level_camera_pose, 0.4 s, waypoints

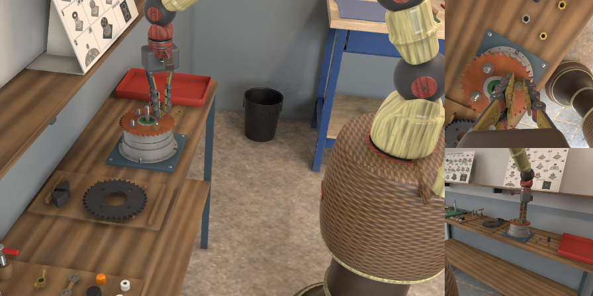R -133 673 1240, 0 100 1, 92 0 40, 16. Base. Camera 800, 3 54 84, 100 -6 0
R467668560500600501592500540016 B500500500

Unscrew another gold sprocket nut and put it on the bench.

R466668560499600501525500597010
